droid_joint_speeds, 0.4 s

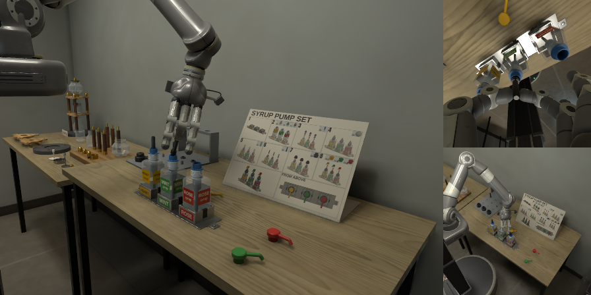R joints -32 54 -59 120 34 68 33, 426 -116 204, -25 5 -97, -37 -93 5, 7, tips 0 -18 157, 30 94 176, 0 12 160, -30 94 177. Torso joints 923. Base. Camera 88 -882 381, 52 82 -23, 85 -53 3

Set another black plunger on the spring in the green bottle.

[-0.01, 0.01, 0.01, 0.02, 0.07, -0.06, -0.01, 1.00, 0.000, 0.000, 0.000, 0.000, 0.000, 0.000, 0.000, 0.000, 0.000, 0.000, 0.000, 0.000, 0.000, 0.000, 0.000, 0.000]
